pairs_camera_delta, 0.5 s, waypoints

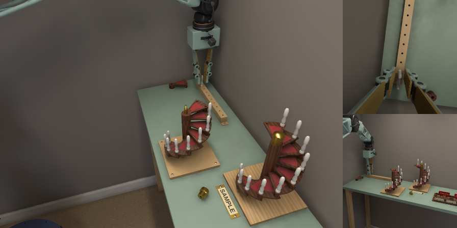R 146 -173 1114, 6 78 63, -96 21 -16, 26. Base. Camera 652, -7 -77 -63

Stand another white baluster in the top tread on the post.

position x=+0 y=-1 z=-1 rotation rx=+0.1 ry=-0.2 rz=-0.4 grip=-26 | base forward=+0 left=+0 turn_left=+0.0
